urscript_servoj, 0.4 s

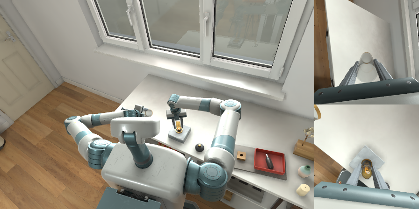R joints 79 9 -97 91 79 -82 -116, 564 50 101, 0 0 -100, 34 -94 1, 40. L joints 52 61 -75 128 24 -71 156, 604 313 134, 67 1 -74, 74 -14 66, 58. Torso joints 748. Camera -223 -262 1260, 60 33 -73, 31 -93 -17
servoj([1.3824, 0.1628, -1.6966, 1.5934, 1.3724, -1.4233, -2.0265]) # right
rq_move(175) # right
servoj([0.9127, 1.0697, -1.3144, 2.2319, 0.4210, -1.2398, 2.7148]) # left
rq_move(140) # left
set_torso([0.748])

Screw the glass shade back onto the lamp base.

servoj([1.4114, 0.1587, -1.7355, 1.5928, 1.4012, -1.3858, -2.6616]) # right
rq_move(203) # right
servoj([0.9129, 1.0702, -1.3140, 2.2335, 0.4202, -1.2407, 2.7154]) # left
rq_move(156) # left
